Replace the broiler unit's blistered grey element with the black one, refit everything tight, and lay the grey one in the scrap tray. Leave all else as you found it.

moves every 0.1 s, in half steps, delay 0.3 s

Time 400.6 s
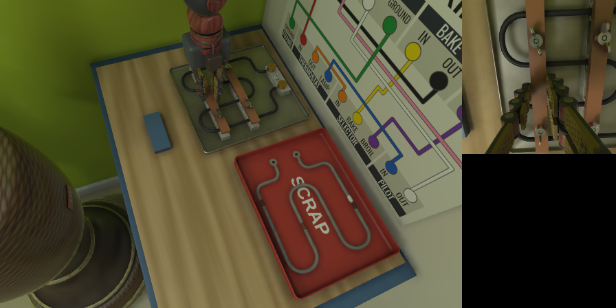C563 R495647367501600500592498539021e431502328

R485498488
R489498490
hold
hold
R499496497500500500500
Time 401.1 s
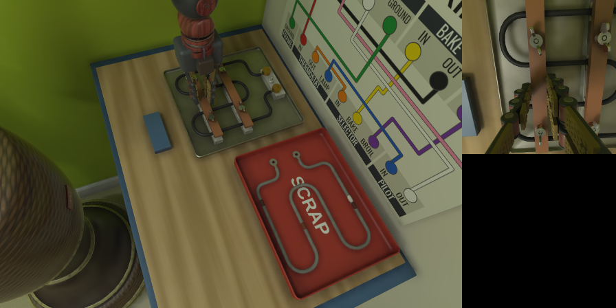C563 R491647365501600500593498538021e429500326

hold
hold
hold
R499498497
hold
hold
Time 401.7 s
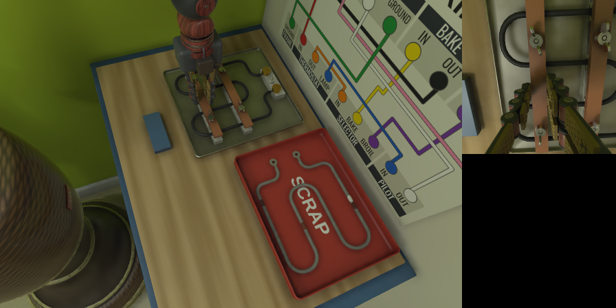C563 R491647365501600500593498538021e429500326

hold
R499498497500500500517
hold
hold
hold
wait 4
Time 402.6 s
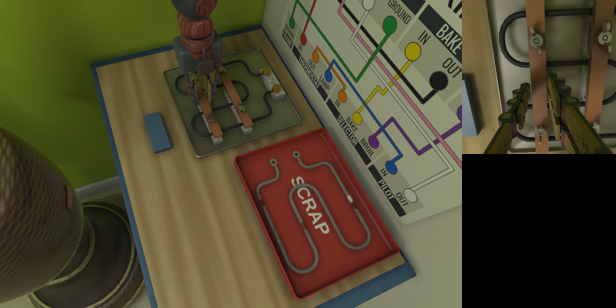C563 R491648365501600500593499538029e429501327

R499488497
R493460495500502500500
R484434490500502500520
R465440473
R443462452
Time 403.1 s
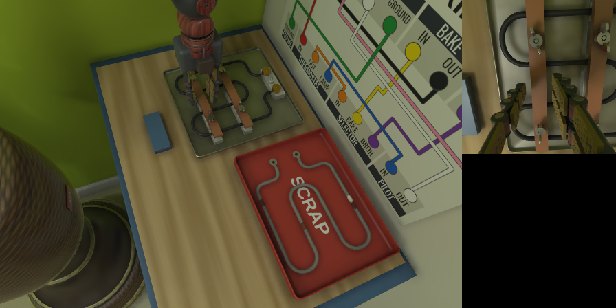C563 R491645365501600500593499537038e428499326

R420484433
R408500423
R410522426499498502500
R426538438
R456542463
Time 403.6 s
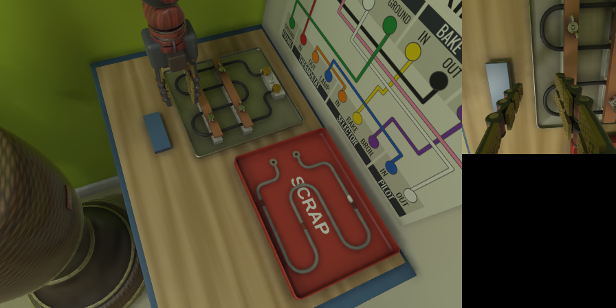C563 R477636354502600500593498537051e416490318

R484536486
R497520497
R499506497
hold
hold
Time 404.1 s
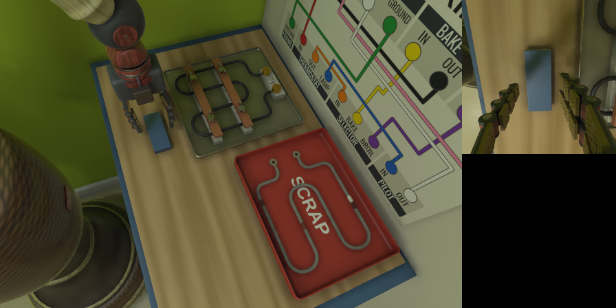C563 R464646343501600500593499538058e412489314

hold
hold
hold
hold
R499496497
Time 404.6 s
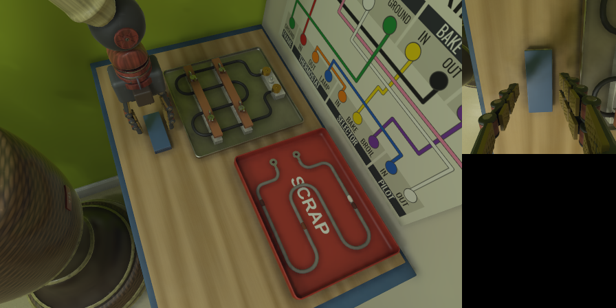C563 R464646343501600500593499538058e412489314

R501496496
hold
hold
R499500497
R497510497
R497522497
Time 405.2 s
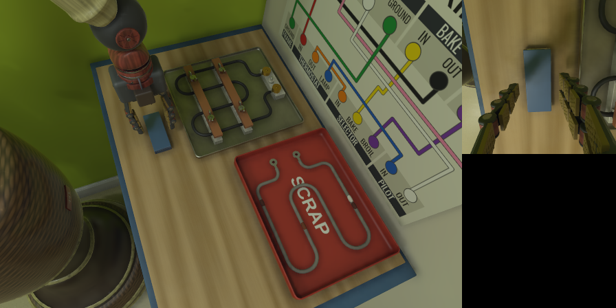C563 R464646343501600500593499538058e412489314

R499528497
R500528500500500500473
R499518497
R497508497
R499500497
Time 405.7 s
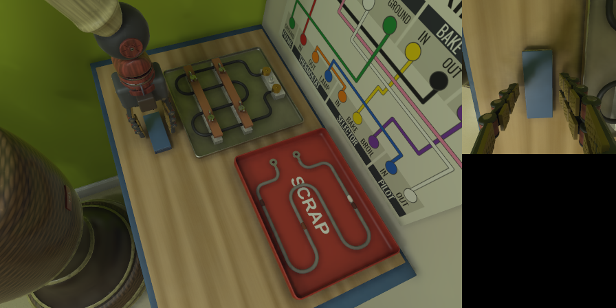C563 R464651343501600500593499538058e415492315

hold
hold
hold
hold
hold
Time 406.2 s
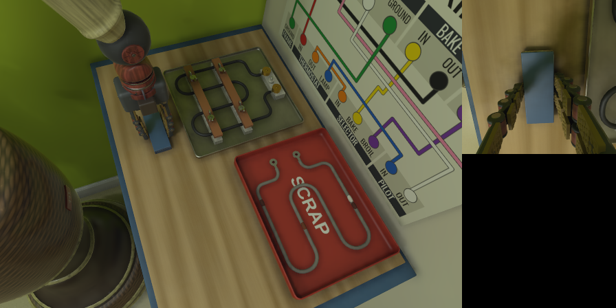C563 R464653343501600500593499538042e417494317

R499476497
R499454497
R497434497
R499428497
R521434507
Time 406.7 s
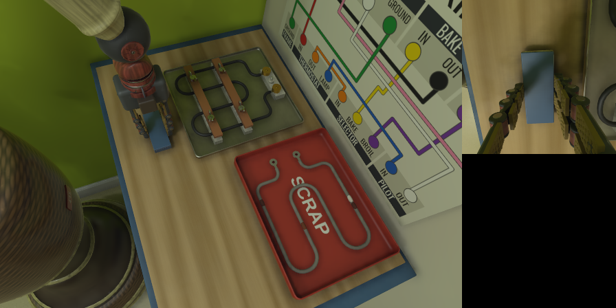C563 R465651343501600500593499538041e416493316

R546450520
R579472534
R601488544
R609496547
R609496547
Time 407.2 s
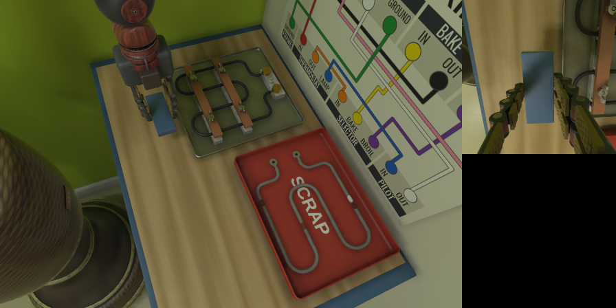C563 R471635346501600500593499538041e410486312

R607494546
R606494548
R606494548
R609496547
R610496548
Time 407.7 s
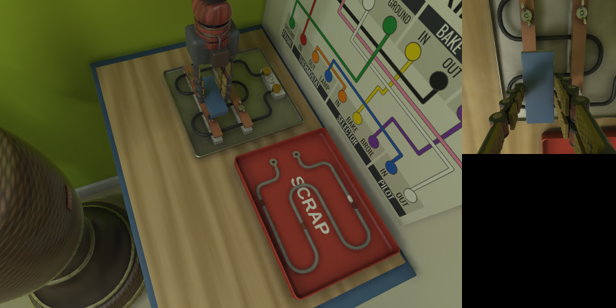C563 R501635359500600499593500538041e428496321

R607498546
R597506543
R581516535
R551524522
R524524511
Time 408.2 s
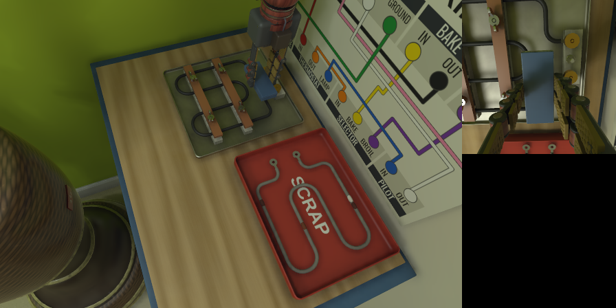C563 R531635373500600499593501538041e447512330

R506514502
R499500497
hold
hold
hold
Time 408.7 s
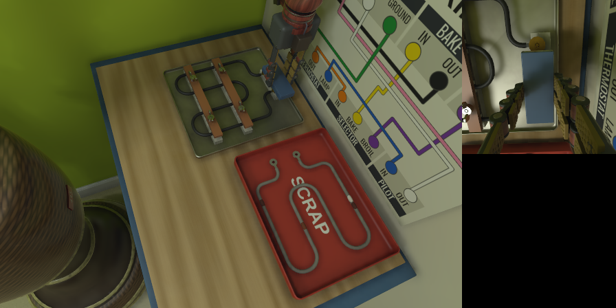C563 R541641378501600500593499538041e456524334

R492498516
R485498531
R485500531
R489502519
R495504507502500501500
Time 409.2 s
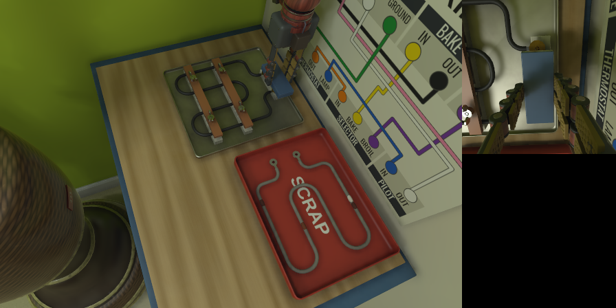C563 R540642380501600500593499538041e455525335

R498504499
R499504497
R497504497
R497504497
hold
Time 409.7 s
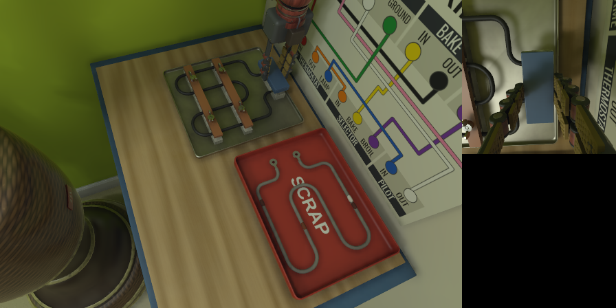C563 R538643384500600500593499538041e455526337

hold
R499494497
hold
hold
R499494497
hold
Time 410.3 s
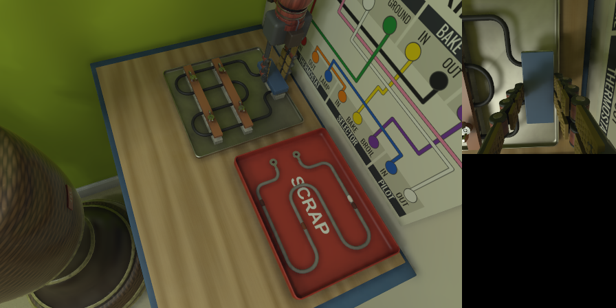C563 R538645384500600500593499538041e455527337

R497494497
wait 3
R499502497
R499510497
R495518496
R494520494
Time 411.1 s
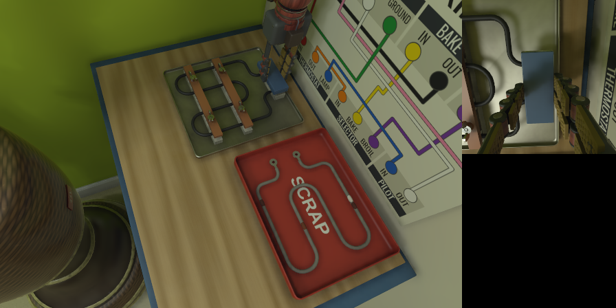C563 R538644384501600500593499538041e455526337

R492526493
R490530492
R490532492
R492528493
R494512494
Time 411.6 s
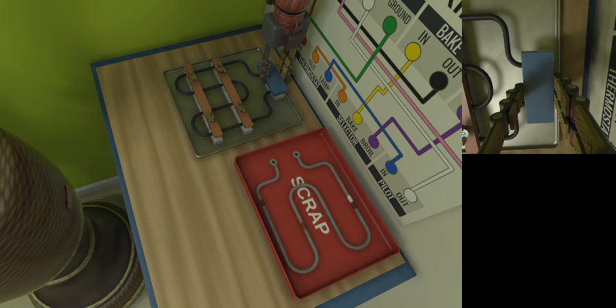C563 R538646384502600501593498538041e456527338

R497498497
R499494497
hold
hold
R497494497
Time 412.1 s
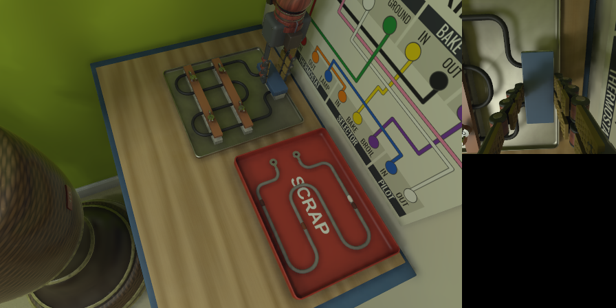C563 R538646384501600500593499538041e456528338

hold
hold
hold
R497494497500500500515
hold
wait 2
